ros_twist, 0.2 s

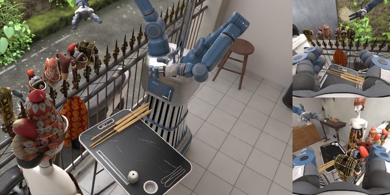R 380 -428 1229, 63 75 -21, 74 -66 -13, 115, tips 0 -72 116, 15 70 117, -15 70 117. L 464 81 1234, 14 -97 -21, -99 -13 -3, 77, tips 0 51 116, 15 -49 117, -15 -49 117. Camera 1500 565 2086, -65 -32 -68, -53 84 11

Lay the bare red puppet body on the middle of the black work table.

right_twist: {linear: {x: 0.000, y: 0.000, z: 0.000}, angular: {x: 0.00, y: 0.00, z: 0.00}}
right_gripper: {position: 0.115}
right_thumb: {thumb_x: 0.000, thumb_y: 0.000, thumb_z: 0.000}
right_index: {index_x: 0.000, index_y: 0.000, index_z: 0.000}
right_middle: {middle_x: 0.000, middle_y: 0.000, middle_z: 0.000}
left_twist: {linear: {x: 0.064, y: -0.221, z: -0.063}, angular: {x: 0.08, y: 0.02, z: 0.06}}
left_gripper: {position: 0.071}
left_thumb: {thumb_x: 0.000, thumb_y: -0.005, thumb_z: -0.002}
left_index: {index_x: 0.000, index_y: -0.004, index_z: -0.002}
left_middle: {middle_x: 0.000, middle_y: -0.004, middle_z: -0.002}
